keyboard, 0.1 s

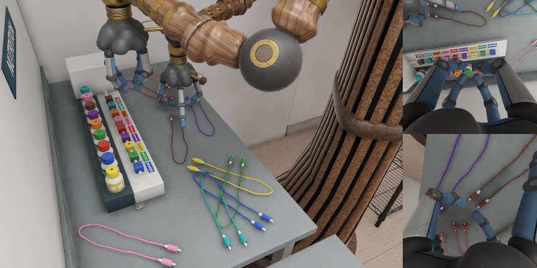R -76 657 985, 0 100 0, -99 0 -12, 26, tips 0 -23 163, 146 0 157, 0 23 162, -146 0 157. L -195 430 754, -1 100 0, 88 1 -47, 28, tips 0 24 179, 23 0 179, 0 -24 179, -24 0 179. Base. Camera 1562, 0 63 78, 100 -1 0

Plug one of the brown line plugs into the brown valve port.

R> a1 f11 w5
